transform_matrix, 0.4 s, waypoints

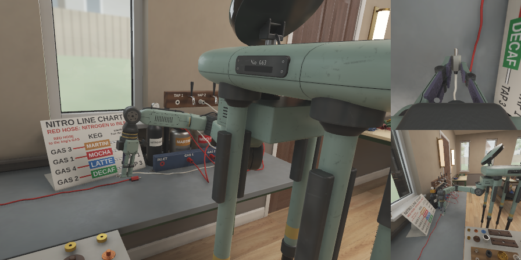R 663 239 813, -2 13 -99, 99 12 -1, 19. Base. Camera -334 501 1271, 83 -50 -25, -50 -86 5
matrix: -0.116 0.993 -0.022 0.663 0.984 0.118 0.131 0.239 0.133 -0.007 -0.991 0.813; gripper: 0.019
base: 0.000 0.000 0.000

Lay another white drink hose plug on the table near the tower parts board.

matrix: -0.171 0.985 -0.026 0.630 0.976 0.172 0.133 0.401 0.135 -0.002 -0.991 0.813; gripper: 0.000
